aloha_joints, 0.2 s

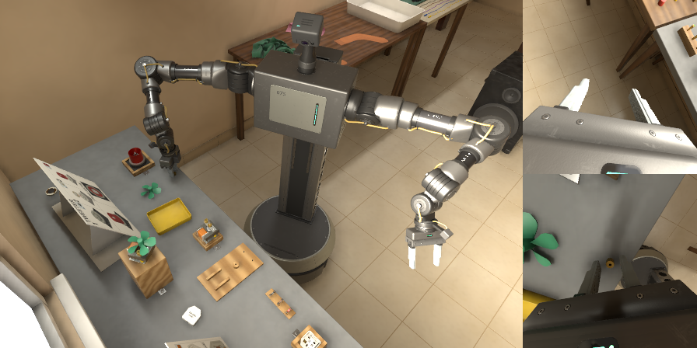R joints 91 80 -121 120 -64 -14 26, 317 -494 21, -1 0 -100, -98 -19 1, 34. L joints -29 100 13 122 -55 -33 -29, 448 573 156, 50 29 -82, 50 -87 0, 73. Torso joints 742. Base. Camera 1199 288 1216, -63 -25 -73, -38 92 1
[-0.508, 1.749, 0.220, 2.134, -0.957, -0.572, -0.510, 0.66, 1.581, 1.402, -2.105, 2.097, -1.113, -0.249, 0.446, 0.31, 0.742, 0.000, 0.000, 0.000]

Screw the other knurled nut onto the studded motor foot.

[-0.509, 1.749, 0.220, 2.133, -0.955, -0.572, -0.511, 0.66, 1.585, 1.401, -2.118, 2.096, -1.101, -0.255, 0.443, 0.31, 0.743, 0.000, 0.000, 0.000]
